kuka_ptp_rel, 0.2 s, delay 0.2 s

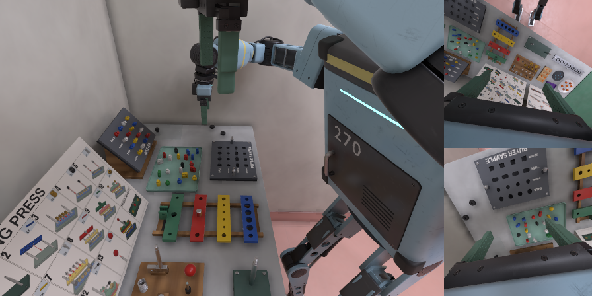R joints 30 83 -9 116 86 -96 43, 361 -469 215, -1 0 -100, 26 96 0, 110. L joints 135 4 -73 69 -69 115 -105, 432 -13 524, 0 0 -100, 0 100 0, 110. Torso joints 471. Base. Camera 511 327 632, -21 -78 -58, -97 25 2

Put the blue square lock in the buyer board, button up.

R: PTP_REL {A1 0.07, A2 -0.27, A3 -0.20, A4 0.11, A5 -0.27, A6 -0.02, A7 0.17}
